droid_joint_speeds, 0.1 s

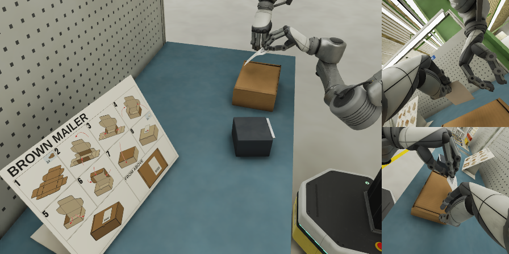R joints 67 55 -79 106 94 -45 -19, 595 -124 999, -10 -4 -99, 20 98 -6, 11, tips 16 37 134, 25 65 135, 7 64 136, -11 65 131. L joints 33 20 -77 101 -60 -87 93, 575 -19 1054, 85 3 -52, -52 -2 -85, 0, tips 17 -40 134, 25 -51 135, 7 -54 136, -12 -52 132. Torso joints 867. Base. Camera 556 1108 1540, 22 -74 -63, -96 -28 0

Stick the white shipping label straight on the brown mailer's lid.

[0.00, 0.00, 0.00, 0.00, 0.00, 0.00, 0.00, 0.89, 0.000, 0.000, 0.000, 0.000, 0.000, 0.000, 0.000, 0.000, 0.000, 0.000, 0.000, 0.000, -0.06, 0.03, -0.16, -0.17, -0.09, -0.03, 0.26, 1.00, 0.000, 0.000, 0.000, 0.000, 0.000, 0.000, 0.000, 0.000, 0.000, 0.000, 0.000, 0.000, 0.003, 0.000, 0.000, 0.00]
